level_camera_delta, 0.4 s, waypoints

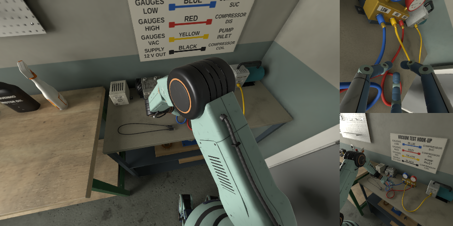R 117 588 459, 76 51 41, 62 -37 -69, 22, tips 0 -19 147, 17 9 146, -16 10 146. Base. Camera 667, 0 82 58, 100 0 0

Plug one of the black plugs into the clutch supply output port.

R395512450495541505501t500499500i501501500m499500500 B500500500
